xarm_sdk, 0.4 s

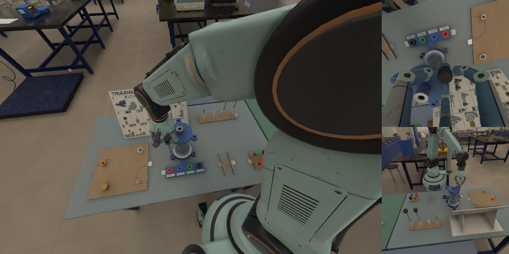R 334 259 229, 0 0 -100, 68 73 0, 34, tips 0 -26 146, 22 12 147, -22 12 147. Base. Camera 41 198 718, 56 -9 -82, -16 -99 0
arm.set_servo_cartesian([333.8, 258.6, 229.4, 180.0, -0.2, 137.0])
arm.set_gripper_position(206)
arm.move_thumb(0.0, -25.5, 146.4)
arm.move_index(21.7, 12.3, 146.5)
arm.move_middle(-21.8, 12.4, 146.6)
base.move(0.0, 0.0, 0.0)

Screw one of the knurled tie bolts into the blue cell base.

arm.set_servo_cartesian([333.9, 258.7, 229.6, 179.9, -0.2, 189.7])
arm.move_thumb(0.0, -25.6, 146.3)
arm.move_index(22.0, 12.0, 146.4)
arm.move_middle(-21.9, 12.5, 146.6)
base.move(0.0, 0.1, 0.0)
